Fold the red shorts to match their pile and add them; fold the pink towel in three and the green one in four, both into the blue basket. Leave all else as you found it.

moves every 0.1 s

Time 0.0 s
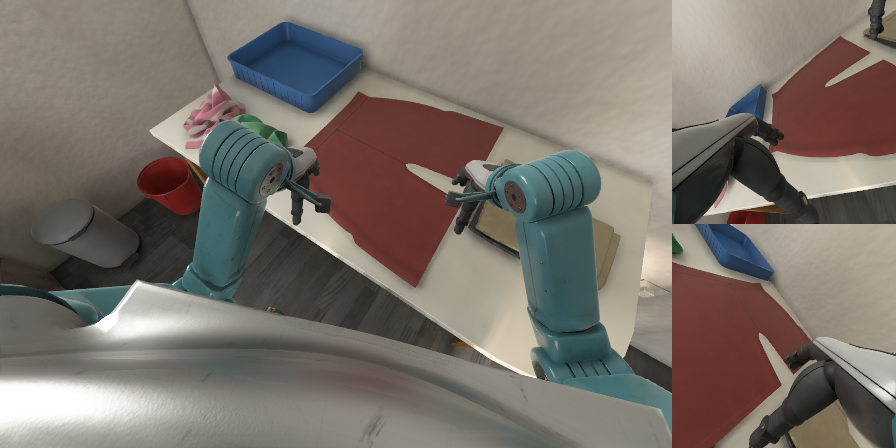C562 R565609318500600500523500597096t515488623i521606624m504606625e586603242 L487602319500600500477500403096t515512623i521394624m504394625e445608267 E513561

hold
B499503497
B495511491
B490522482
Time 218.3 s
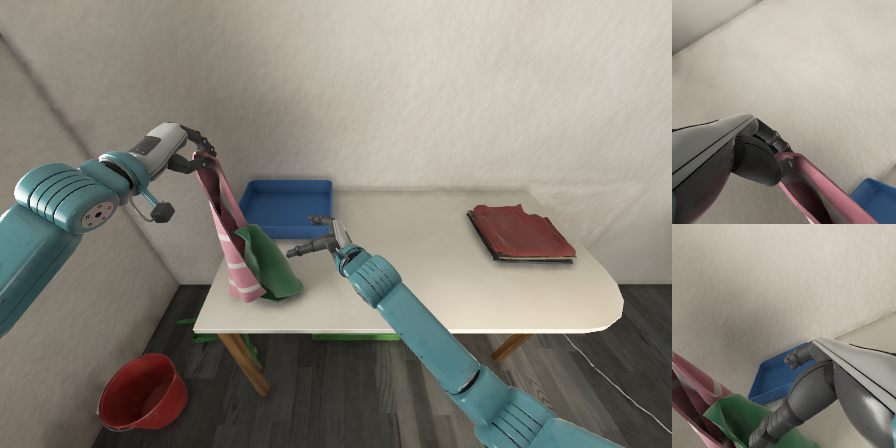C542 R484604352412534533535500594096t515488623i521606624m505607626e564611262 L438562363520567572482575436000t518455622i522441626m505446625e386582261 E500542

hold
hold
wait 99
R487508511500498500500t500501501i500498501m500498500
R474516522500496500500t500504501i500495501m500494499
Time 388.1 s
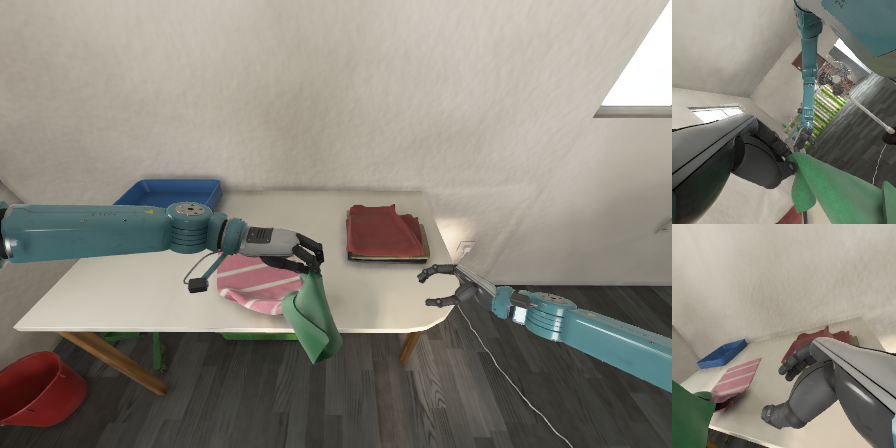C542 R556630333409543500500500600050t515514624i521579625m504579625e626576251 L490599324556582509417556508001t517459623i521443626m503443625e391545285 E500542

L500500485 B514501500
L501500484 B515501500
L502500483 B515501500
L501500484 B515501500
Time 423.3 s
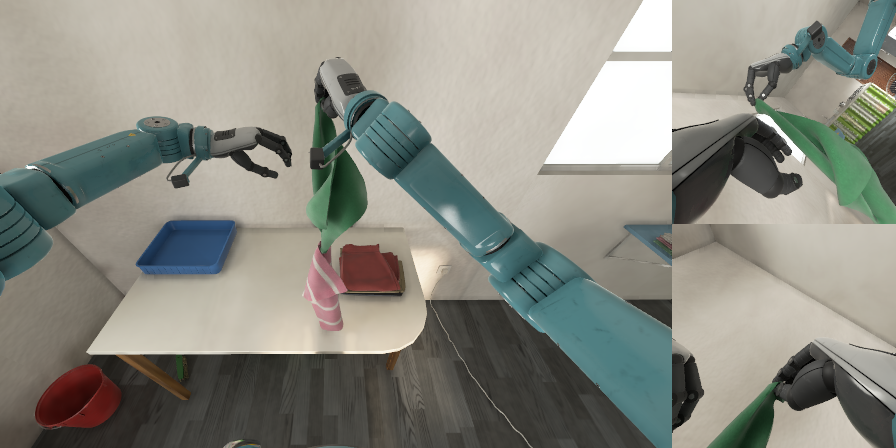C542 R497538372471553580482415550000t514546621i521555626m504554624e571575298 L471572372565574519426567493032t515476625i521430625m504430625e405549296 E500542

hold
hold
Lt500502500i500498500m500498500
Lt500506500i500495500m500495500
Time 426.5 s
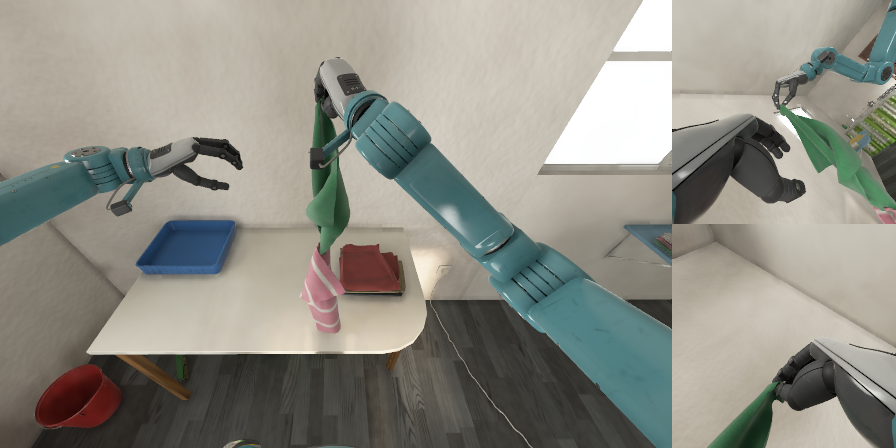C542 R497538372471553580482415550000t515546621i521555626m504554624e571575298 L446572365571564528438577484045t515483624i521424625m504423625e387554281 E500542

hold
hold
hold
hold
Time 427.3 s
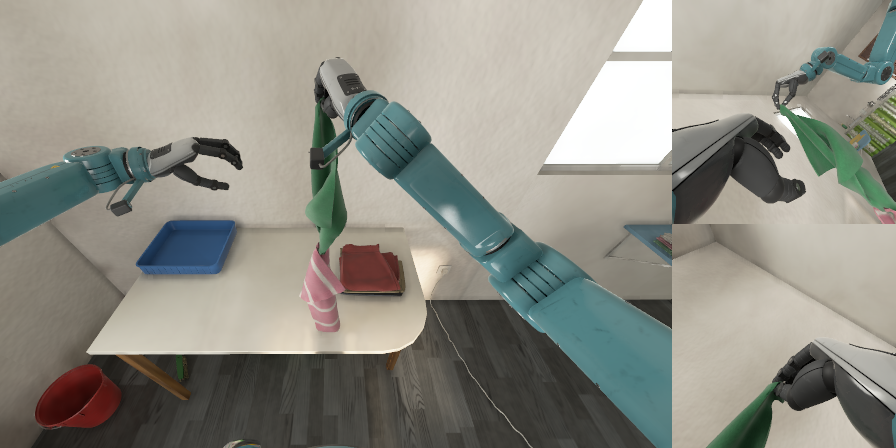C542 R497538372471553580482415550000t515546621i521555626m504554624e571575298 L446572365571564528438577484045t515483624i521424625m504423625e387554281 E500542

hold
hold
hold
hold
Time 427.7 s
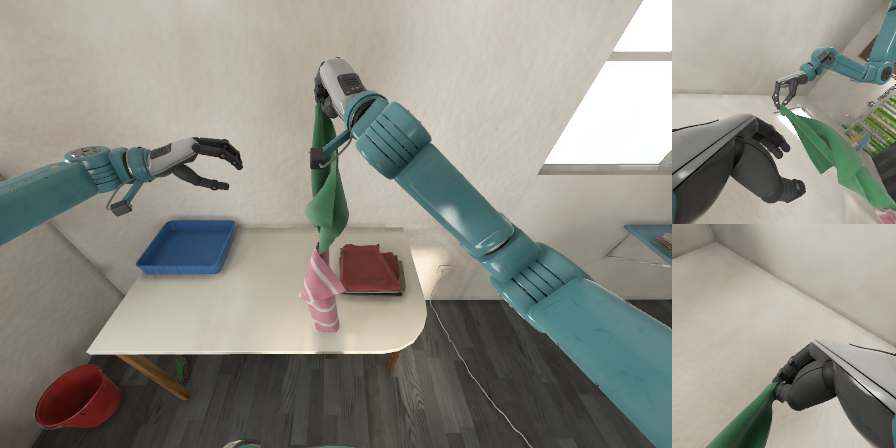C542 R497538372471553580482415550000t515546621i521555626m504554624e571575298 L446572365571564528438577484045t515483624i521424625m504423625e387554281 E500542

hold
hold
hold
hold
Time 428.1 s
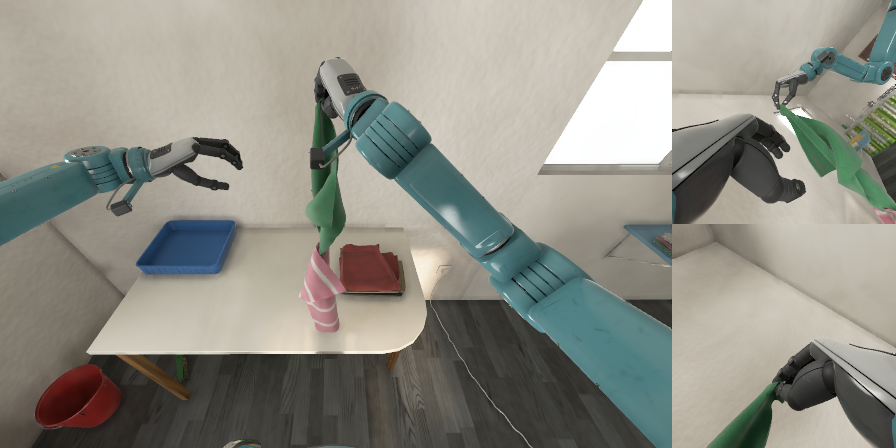C542 R497538372471553580482415550000t515546621i521555626m504554624e571575298 L446572365571564528438577484045t515483624i521424625m504423625e387554281 E500542

hold
hold
hold
hold
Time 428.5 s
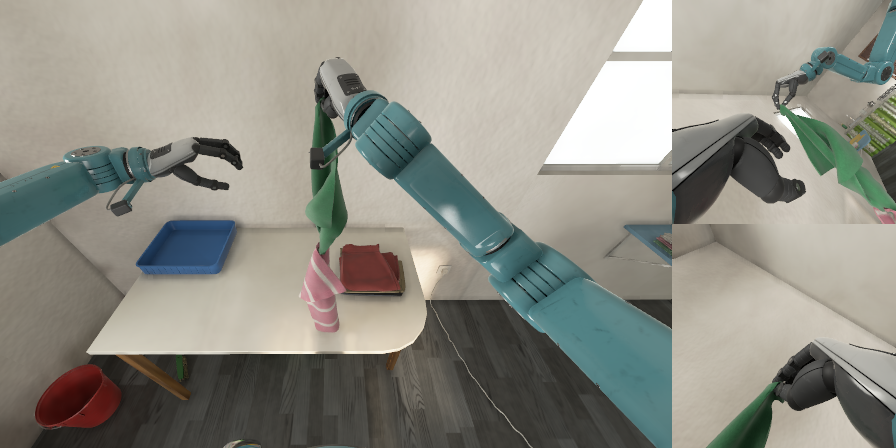C542 R497538372471553580482415550000t515546621i521555626m504554624e571575298 L446572365571564528438577484045t515483624i521424625m504423625e387554281 E500542

hold
hold
hold
hold
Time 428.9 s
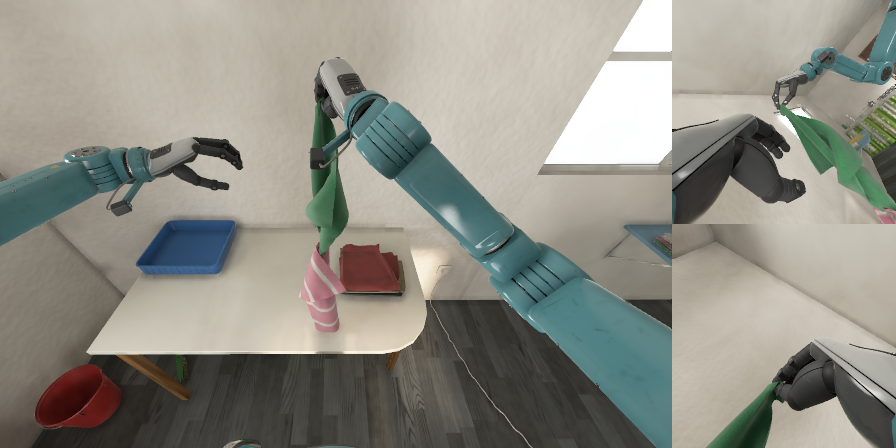C542 R497538372471553580482415550000t515546621i521555626m504554624e571575298 L446572365571564528438577484045t515483624i521424625m504423625e387554281 E500542

hold
hold
hold
hold
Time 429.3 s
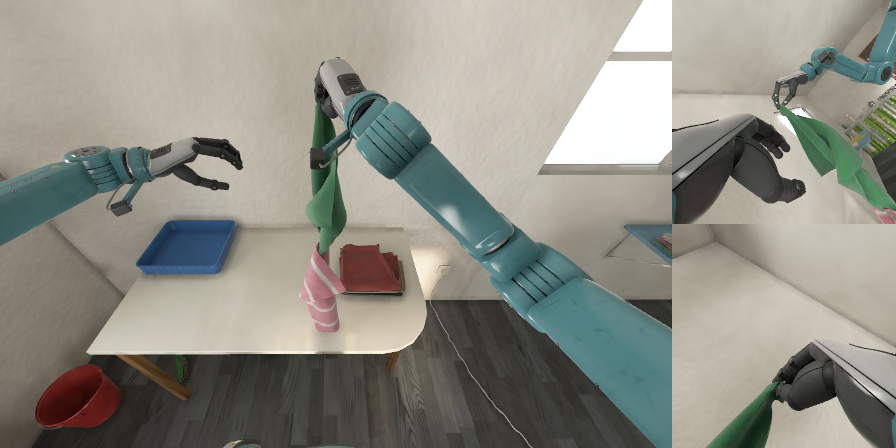C542 R497538372471553580482415550000t515546621i521555626m504554624e571575298 L446572365571564528438577484045t515483624i521424625m504423625e387554281 E500542

hold
hold
hold
hold
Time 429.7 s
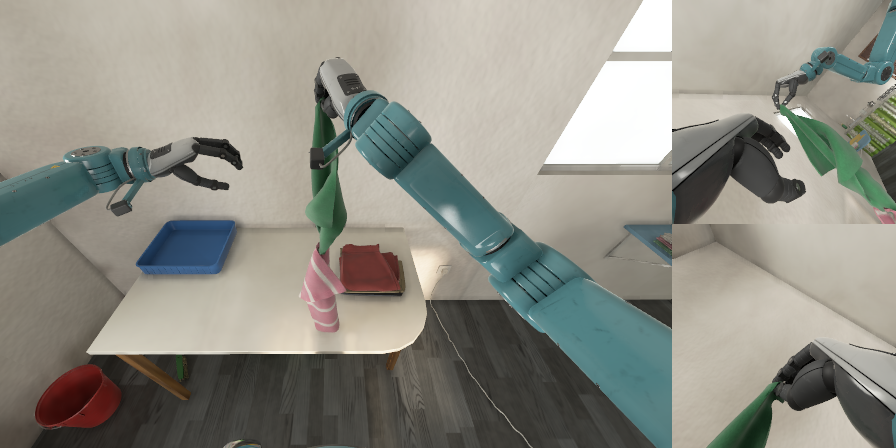C542 R497538372471553580482415550000t515546621i521555626m504554624e571575298 L446572365571564528438577484045t515483624i521424625m504423625e387554281 E500542

hold
hold
hold
hold
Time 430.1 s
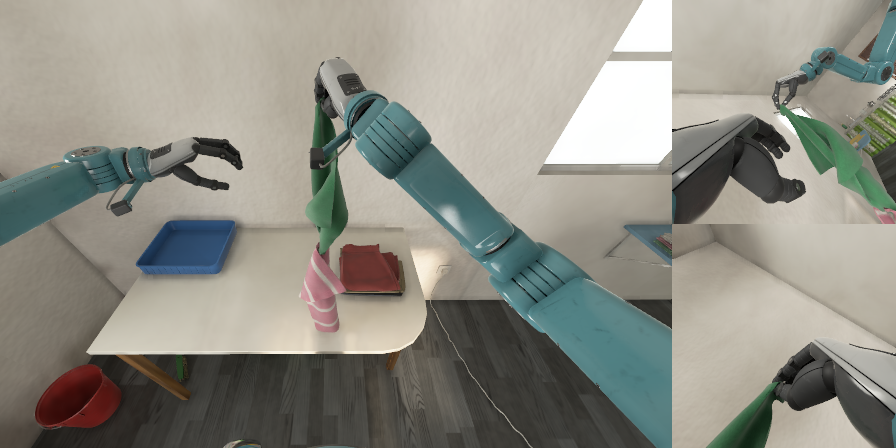C542 R497538372471553580482415550000t515546621i521555626m504554624e571575298 L446572365571564528438577484045t515483624i521424625m504423625e387554281 E500542

hold
hold
hold
hold
hold
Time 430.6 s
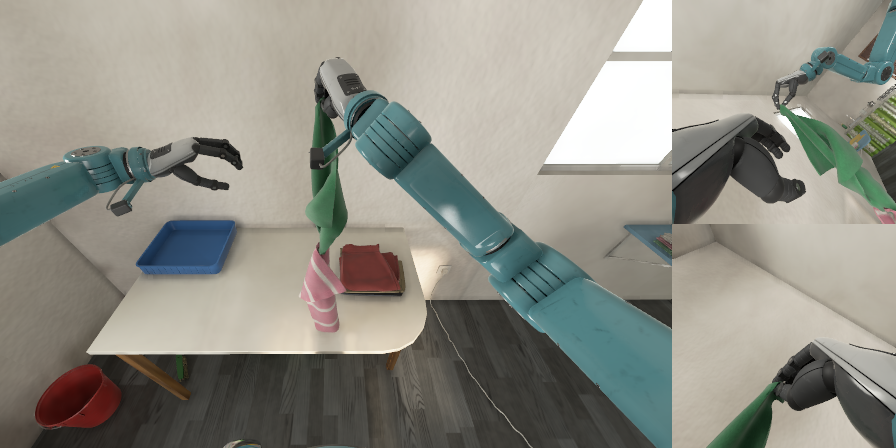C542 R497538372471553580482415550000t515546621i521555626m504554624e571575298 L446572365571564528438577484045t515483624i521424625m504423625e387554281 E500542

hold
hold
hold
hold
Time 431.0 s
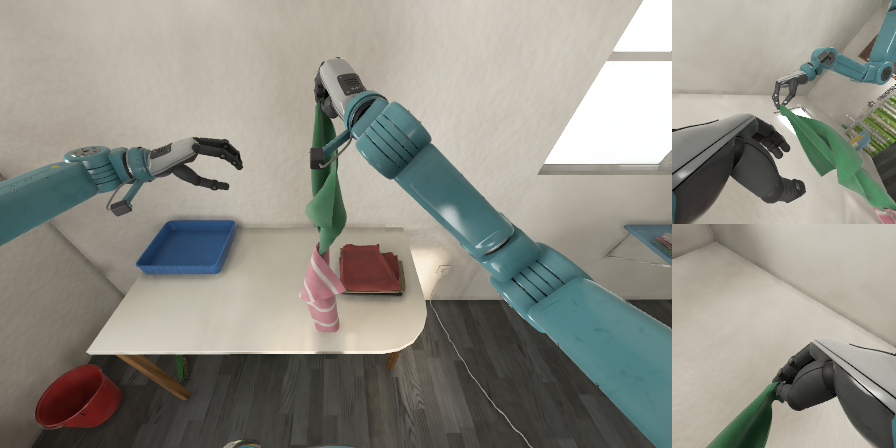C542 R497538372471553580482415550000t515546621i521555626m504554624e571575298 L446572365571564528438577484045t515483624i521424625m504423625e387554281 E500542

hold
hold
R500499499
R500499497 B502500500
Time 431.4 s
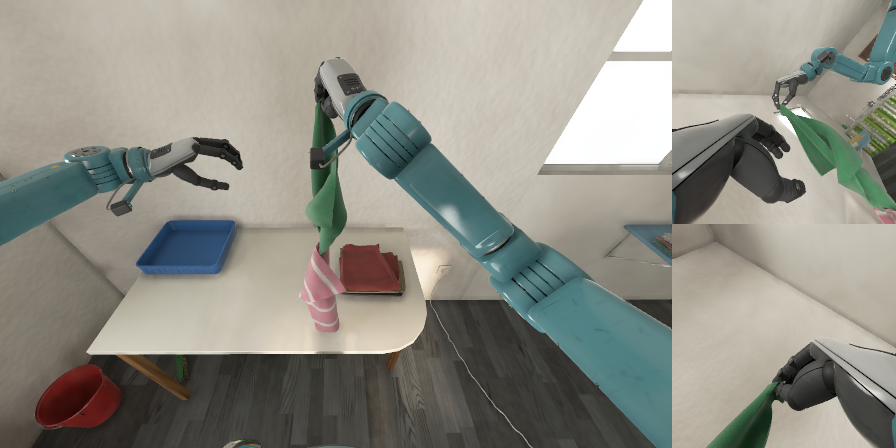C542 R497538372471553580482415550000t515546621i521555626m504554624e571575298 L446572365571564528438577484045t515483624i521424625m504423625e387554281 E500542

R500500496 B504500500
R500501495 B506500500
R500500494 B507500500
R500500492 B509500500
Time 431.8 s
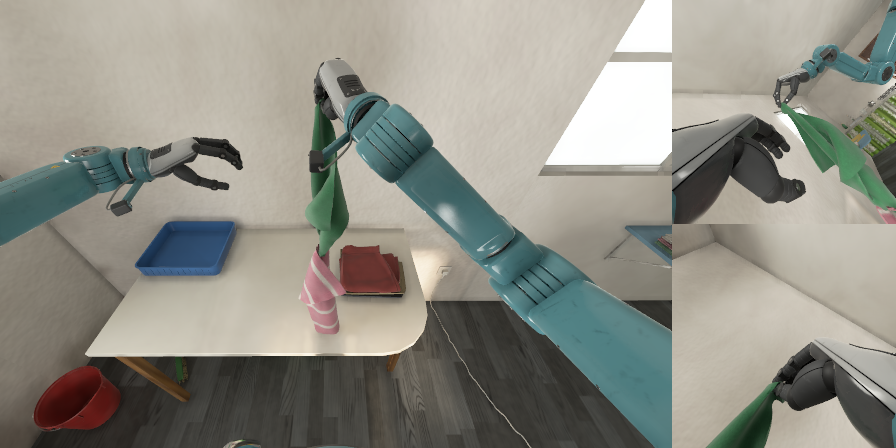C542 R497538369471553580482415550000t514546621i521555626m504554624e571576297 L446572365571564528438577484045t515483624i521424625m504423625e387554281 E500542

R500500489 B510500500
R500500488 B511500500
R501500487 B513500500
R501500486 B514500500
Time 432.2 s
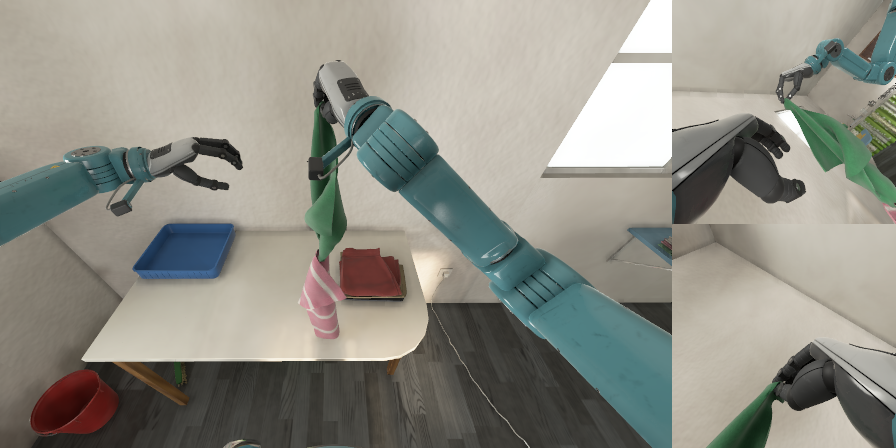C542 R497538364471553580482415549000t514546621i521555626m504554624e572577297 L446572365571564528438577484045t515483624i521424625m504423625e387554281 E500542

R500500486 B514500501
R500500485 B515500501
R500500483 B516500500
R500500483e502501499 B516500500
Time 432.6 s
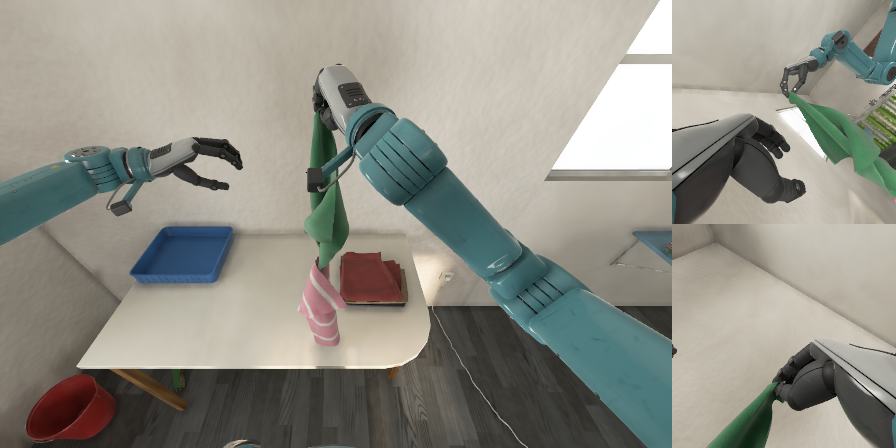C542 R497538358471553580482415549000t514546621i521555626m504554624e572579296 L446572365571564528438577484045t515483624i521424625m504423625e387554281 E500542

R500500484 B516501500
R500499484 B516501500
R499500483 B516500500
R500500483 B515500500
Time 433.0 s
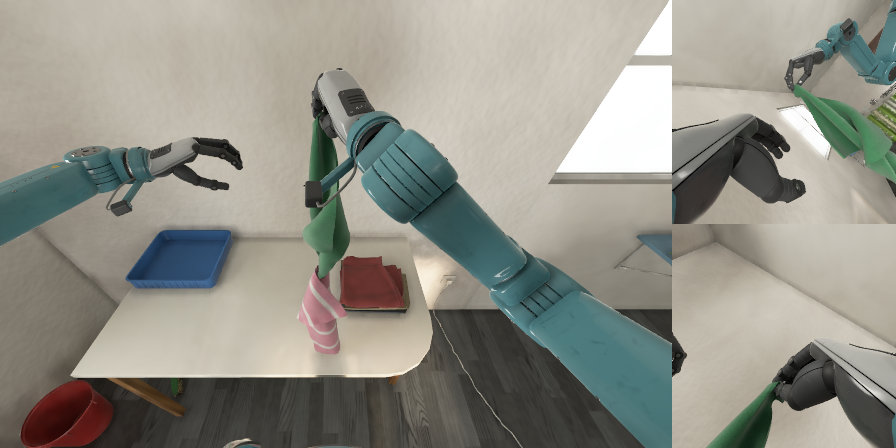C542 R497538351471553580482415549000t514546621i521555626m504554624e572580295 L446572365571564528438577484045t515483624i521424625m504423625e387554281 E500542

R501500484 B514500500
R501500486 B514500500
R500500486 B513500501
R500500488 B512500501
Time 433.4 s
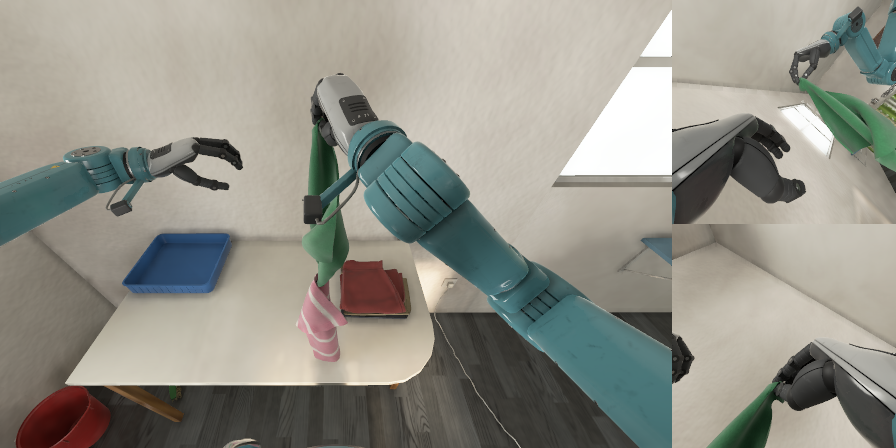C542 R497538344471553580482415549000t514546621i521555626m504554624e571581294 L446572365571564528438577484045t515483624i521424625m504423625e386554281 E500542

R499499489 B510500500
R500499490 B509500500
R500499491 B507500500
R500500493 B506500500
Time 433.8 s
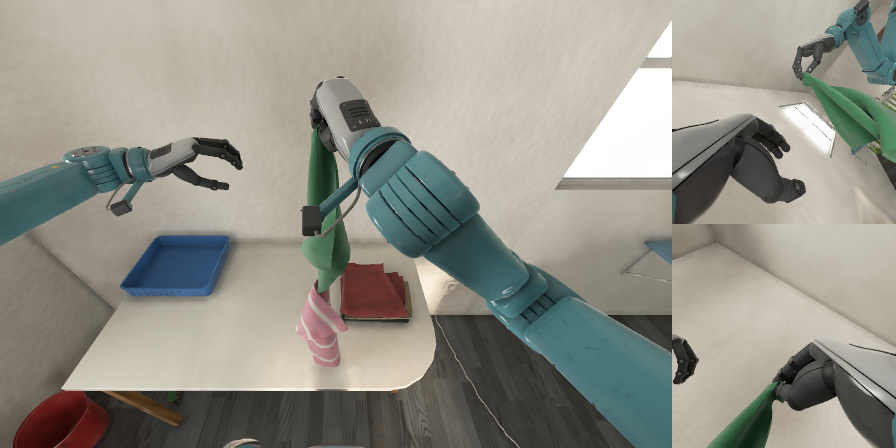C542 R497538340471553580482415550000t514546621i521555626m504554624e571582294 L446572365571564528438577484045t515483624i521424625m504423625e387554281 E500542

R500500495 B504500500
B503500500
hold
hold
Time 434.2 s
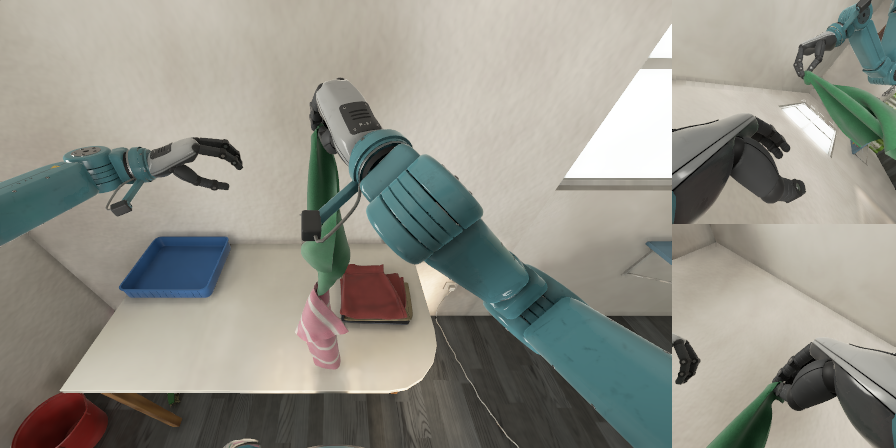C542 R497538339471553580482415550000t514546621i521555626m504554624e571582294 L446572365571564528438577483045t515483624i521424625m504423625e387554281 E500542

hold
hold
hold
hold
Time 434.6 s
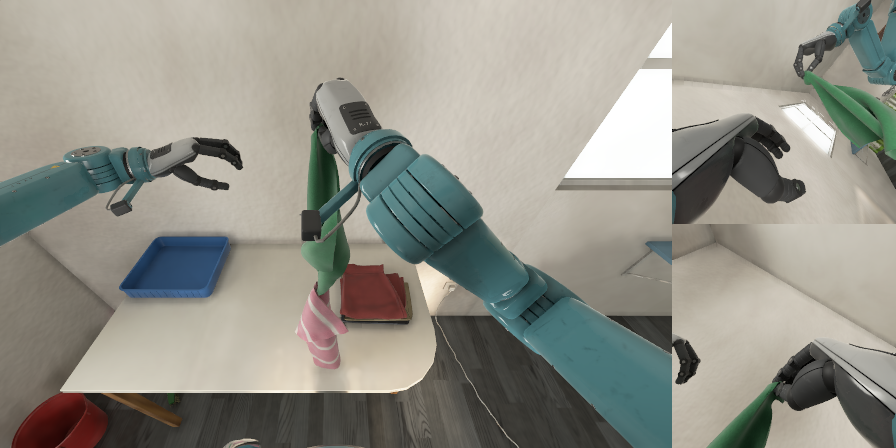C542 R497538339471553580482415550000t514546621i521555626m504554624e570582294 L446572365571564528438577484045t515483624i521424625m504423625e387554281 E500542

hold
hold
hold
hold
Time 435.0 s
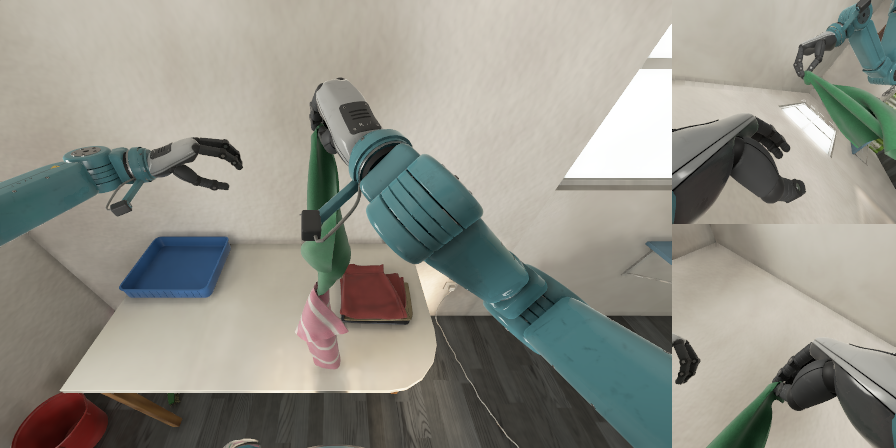C542 R497538339471553580482415550000t514546621i521555626m504554624e570582294 L446572365571564528438577484045t515483624i521424625m504423625e387554281 E500542

L501503500t501499500
L503516497500499498500
L507530494500499497500m500501500
L509536492500499496500
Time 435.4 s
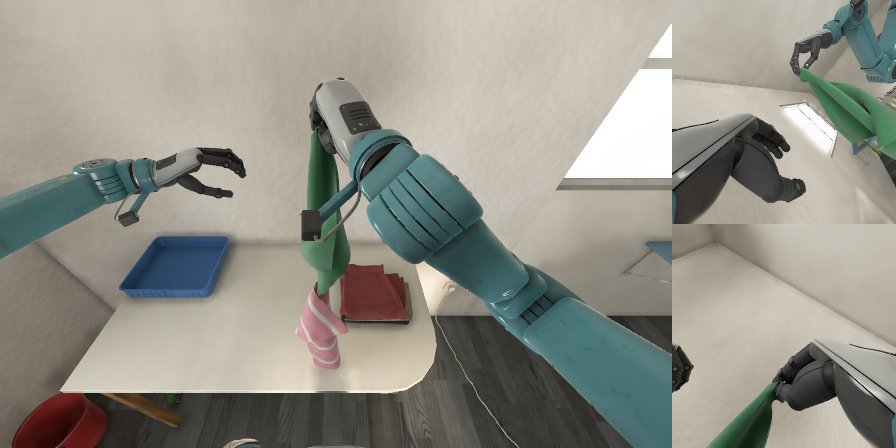C542 R497538339471553580482415550000t514546621i521555626m504554624e570582294 L448578363573563529440578483044t515483624i521424625m504423625e386557280 E500542

L510536493500499496500t500499500
L511534494500499496500i500501500m500501500
L512533494500499496500
L513530495500498496500t500496500i500502500m500501500
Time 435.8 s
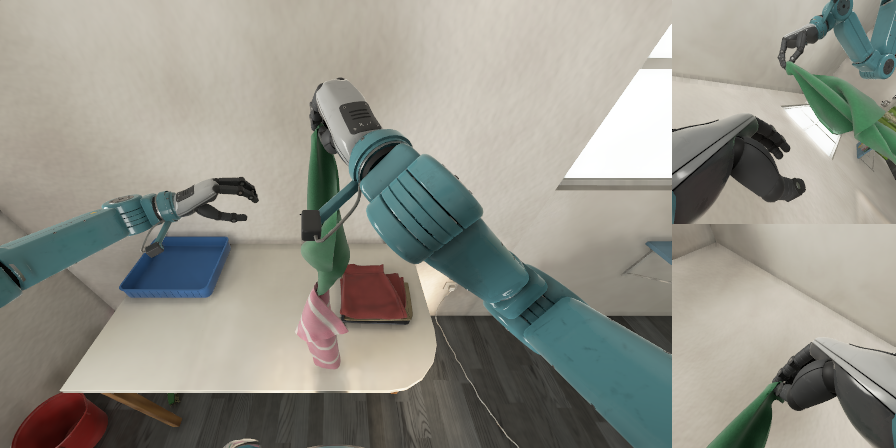C542 R497538339471553580482415550000t514546621i521555626m504554624e570582294 L452592361576558530445581482043t515482624i521424625m504425625e389567279 E500542

L514528496500498496500t500499500m500501500
L514526497500499496500t500497500m500501500
L515524498499499496500t499500500
L517521499500499497500
